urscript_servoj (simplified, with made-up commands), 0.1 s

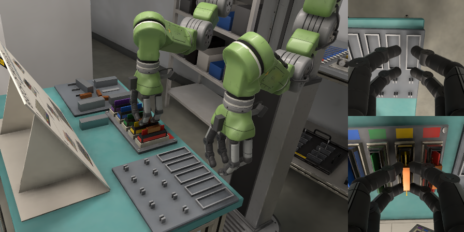R joints -29 9 38 63 125 142 64, 494 39 64, -1 1 -100, 0 100 1, 4, tips 19 -9 146, 18 11 146, -18 10 146, -18 -10 146. L joints 19 -15 60 71 111 158 1, 453 328 95, 0 0 -100, 2 100 0, 13, tips 19 14 146, 18 -15 146, -18 -15 146, -18 15 146. Torso joints 791. Base. Camera 890 718 542, -51 -70 -51, -84 54 10
right: servoj([-0.5133, 0.1625, 0.6681, 1.0926, 2.1803, 2.4841, 1.1158])
right: rq_move(247)
right: set_thumb([0.019, -0.009, 0.146])
right: set_index([0.018, 0.011, 0.146])
right: set_middle([-0.018, 0.010, 0.146])
right: set_ring([-0.018, -0.010, 0.146])
left: servoj([0.3393, -0.2553, 1.0554, 1.2360, 1.9440, 2.7596, 0.0099])
left: rq_move(229)
left: set_thumb([0.019, 0.014, 0.146])
left: set_index([0.018, -0.015, 0.146])
left: set_middle([-0.018, -0.015, 0.146])
left: set_ring([-0.018, 0.015, 0.146])
set_torso([0.791])
set_base([0.000, 0.000, 0.0000])

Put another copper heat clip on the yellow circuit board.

right: servoj([-0.5125, 0.1601, 0.6621, 1.0980, 2.1867, 2.4751, 1.1218])
right: rq_move(255)
right: set_thumb([0.019, 0.017, 0.130])
right: set_index([0.018, -0.028, 0.119])
right: set_middle([-0.018, -0.027, 0.120])
right: set_ring([-0.018, 0.027, 0.120])
set_base([0.000, 0.000, 0.0001])
